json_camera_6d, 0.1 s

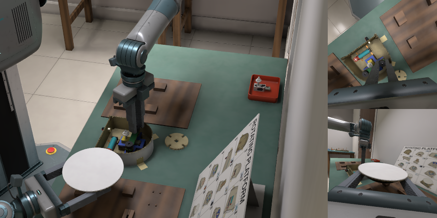R -183 169 1384, 82 -37 43, 57 51 -65, 114. L -83 51 1597, 2 78 62, 63 -49 60, 23. Base. Camera 1093, -2 -78 -63
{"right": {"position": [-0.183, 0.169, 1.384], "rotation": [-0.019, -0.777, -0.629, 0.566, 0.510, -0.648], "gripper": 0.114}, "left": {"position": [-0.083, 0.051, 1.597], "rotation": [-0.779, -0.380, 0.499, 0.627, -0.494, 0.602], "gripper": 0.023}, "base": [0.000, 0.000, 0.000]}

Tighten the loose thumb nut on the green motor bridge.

{"right": {"position": [-0.183, 0.170, 1.384], "rotation": [-0.026, -0.779, -0.626, 0.566, 0.505, -0.652], "gripper": 0.112}, "left": {"position": [-0.083, 0.051, 1.597], "rotation": [-0.227, -0.601, 0.766, 0.974, -0.157, 0.166], "gripper": 0.000}, "base": [0.000, 0.000, 0.000]}
